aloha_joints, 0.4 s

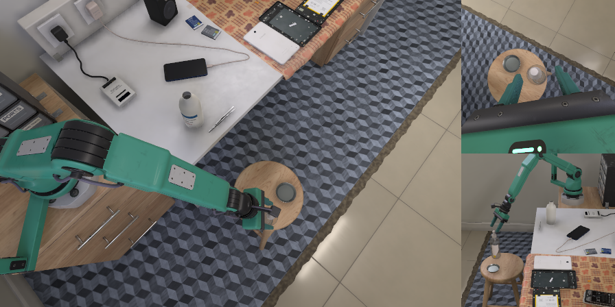R joints 11 52 94 0 172, 612 -124 679, 55 -11 -83, -9 -99 7, 64. Camera 499 -201 1477, 0 34 -94, 100 -4 -1
[0.199, 0.908, 1.635, 0.004, 3.011, 0.58]

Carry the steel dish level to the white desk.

[0.083, 0.900, 1.762, -0.116, 3.009, 0.91]
